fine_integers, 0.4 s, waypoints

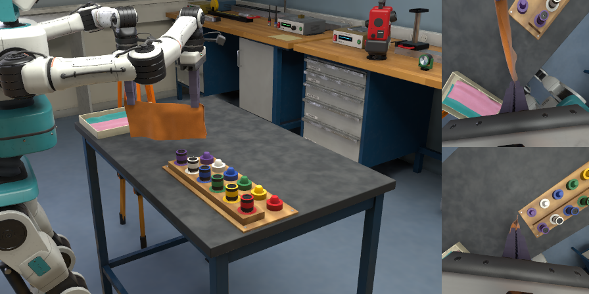R 547 -162 146, 0 0 -100, -63 -78 0, 2. L 383 -32 145, -1 0 -100, -63 -78 0, 3. Base. Camera -56 -1547 628, 41 83 -39, 89 -45 -2
54683,-16203,14645,29613,-10436,54,217,38312,-3241,14461,29624,-10422,-178,251,0,0,0

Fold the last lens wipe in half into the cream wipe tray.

54531,-17006,14644,30219,-8574,45,0,36692,-6226,14472,30191,-8547,-52,449,1,2,-2
